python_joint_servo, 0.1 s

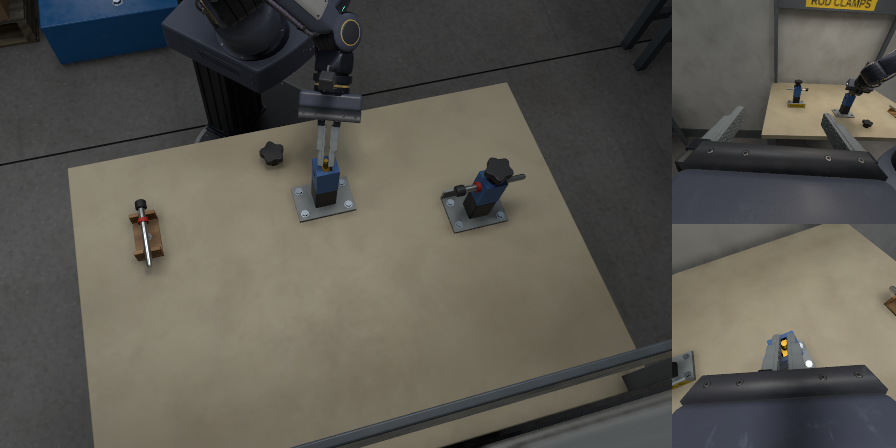R joints 25 13 24 131 84 -63 130, 392 -392 158, 33 -68 -66, -90 -43 -1, 9. L joints 40 -17 -5 133 69 77 49, 338 231 326, 69 -71 -16, -72 -69 -4, 110. Torso joints 533. Base. Camera 647 -891 1074, -17 39 -90, 87 50 5
right.servo_j([0.430, 0.230, 0.420, 2.286, 1.467, -1.099, 2.270])
right.gripper.move(0.009)
left.servo_j([0.699, -0.296, -0.093, 2.328, 1.204, 1.336, 0.856])
left.gripper.move(0.110)
torso.move(0.533)
base.move(0.000, 0.000, 0.000)

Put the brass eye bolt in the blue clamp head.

right.servo_j([0.429, 0.234, 0.419, 2.287, 1.465, -1.102, 2.274])
right.gripper.move(0.028)
left.servo_j([0.698, -0.296, -0.093, 2.328, 1.204, 1.336, 0.857])
